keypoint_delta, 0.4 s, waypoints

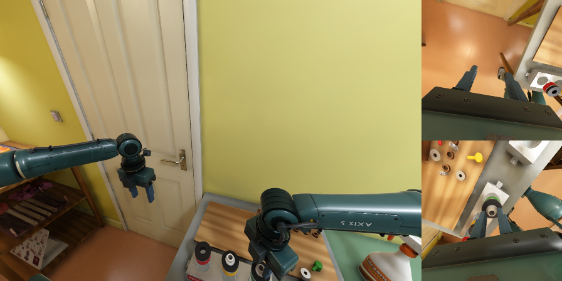R 132 447 195, 0 100 0, 45 0 -89, 24. L -247 398 379, 0 100 0, 95 0 -31, 62. Base. Camera 589, 0 42 91, 100 0 0

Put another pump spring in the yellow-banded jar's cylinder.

R588545601482501490518500508 L500500500 B500500500
